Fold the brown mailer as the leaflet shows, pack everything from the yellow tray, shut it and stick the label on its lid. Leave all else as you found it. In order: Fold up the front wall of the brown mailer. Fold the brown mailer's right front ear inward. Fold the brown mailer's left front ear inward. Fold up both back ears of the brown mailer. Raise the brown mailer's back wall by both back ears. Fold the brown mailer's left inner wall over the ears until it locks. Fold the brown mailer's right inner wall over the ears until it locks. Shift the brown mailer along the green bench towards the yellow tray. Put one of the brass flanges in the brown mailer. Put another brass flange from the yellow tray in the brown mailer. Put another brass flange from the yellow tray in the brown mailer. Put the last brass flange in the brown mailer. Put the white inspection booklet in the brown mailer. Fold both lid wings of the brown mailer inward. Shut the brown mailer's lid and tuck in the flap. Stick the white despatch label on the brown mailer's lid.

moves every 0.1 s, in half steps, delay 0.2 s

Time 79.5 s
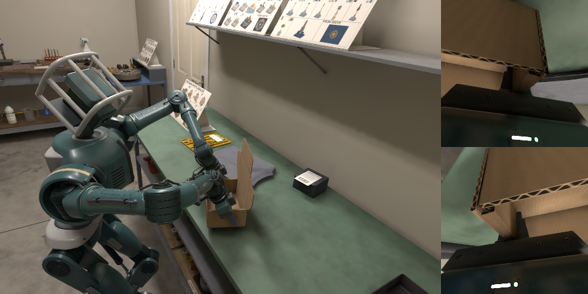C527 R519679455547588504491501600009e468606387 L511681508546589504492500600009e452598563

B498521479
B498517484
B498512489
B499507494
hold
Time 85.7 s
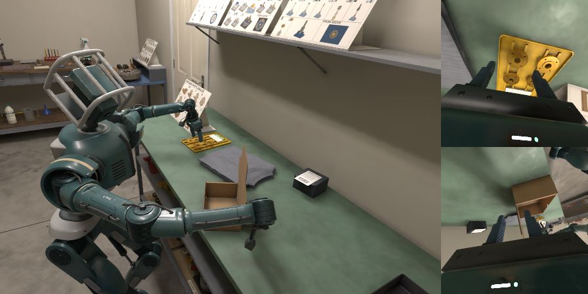C527 R527653432494570571400494497040e456620386 L469676627518598511444501583078e385637617

hold
hold
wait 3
L500532502500500500492
L499564506
L499562506
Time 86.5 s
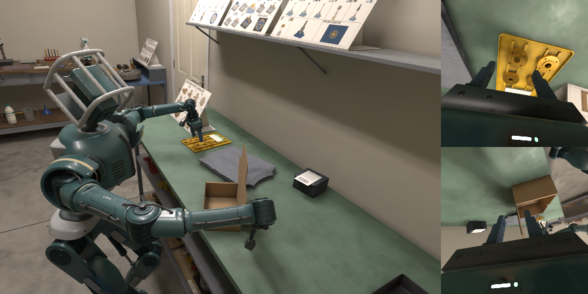C527 R527653432494570571400494497040e456620386 L469676627519598511444501583078e386637617

L501538504
L502520502
L502510500
hold
L500500500
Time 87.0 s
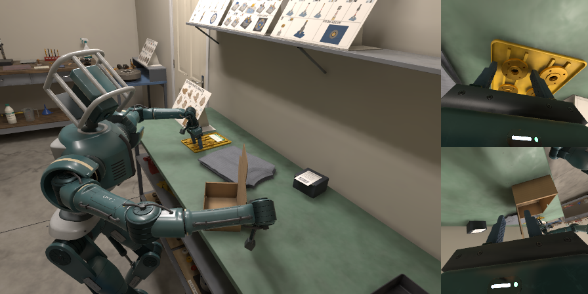C527 R527653432494570571400494497040e456620386 L469688628518598511444501583070e385637617

L500500500500500500460
L500500500500500500460
L500500500500500500460
L500500500500500500460
L500500500500500500490
L500500500500500500490
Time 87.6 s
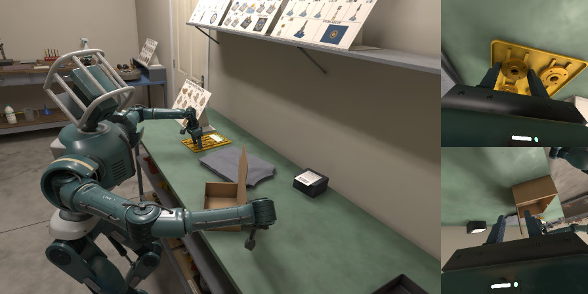C527 R527653432494570571400494497040e456620386 L470688629518598511444501583056e385637617

L500498500500500500490
L498488498
L496474497
L494452497
L495438495
L497456496
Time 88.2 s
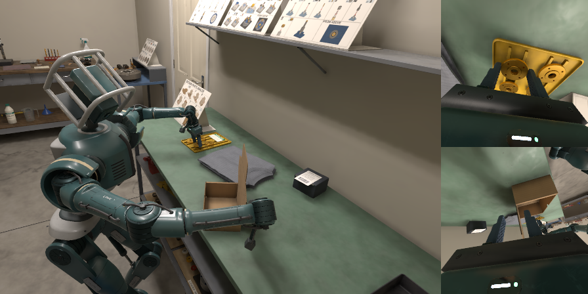C527 R527653432494570571400494497040e456620386 L469683628518598511444501583055e384637616

hold
L500498502
hold
L501498492
L507494450500506500500
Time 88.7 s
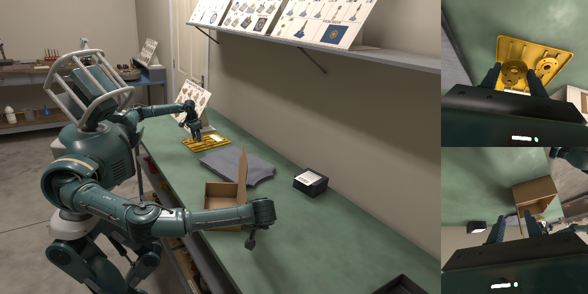C527 R527653432494570571400494497040e456620386 L468677628518598511444501583055e384636617

L514488407500512500500
L517486387500514500500e526488503
L515488385500514500500
L515486385500516500500
L515486387498516502500
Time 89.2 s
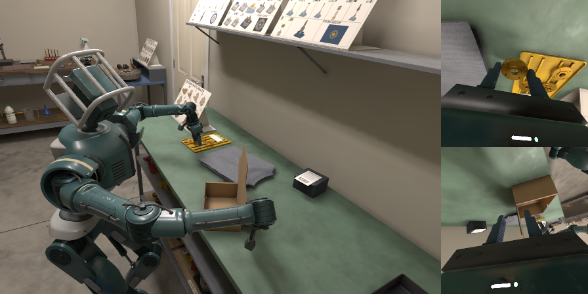C527 R527653432494570571400494497040e456620386 L471675608519598510451501587055e387634617

L515486385498514500500
L515486385498514500500
L515486385498514500500
L517486385498514500500e586440479
L518486383500514500500e591432472
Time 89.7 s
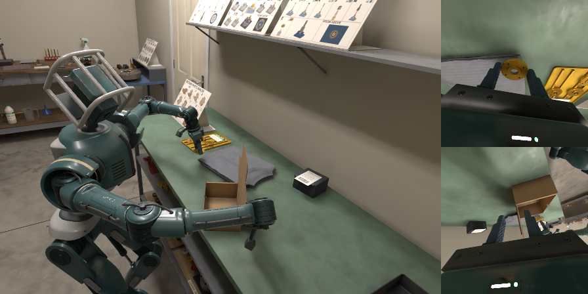C527 R527653432494570571400494497040e456620386 L476671574520598507464501593055e405621617

L517484385500516500500e592432460
L515486385498516500500
L517486385498514500500
L527486391498514500500
L540486400500516500500
